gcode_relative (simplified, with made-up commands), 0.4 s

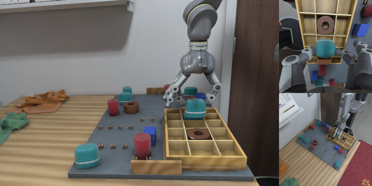R 485 207 151, 2 0 -100, 99 12 2, 63, tips 0 -45 176, 30 95 176, 0 42 178, -30 106 171. Camera 504 932 423, 23 -92 -31, -97 -22 -6

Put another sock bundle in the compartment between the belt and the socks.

G91 G1 X-1.3 Y-0.3 Z-47.8 A0.0 B0.0 C0.0 S48.5
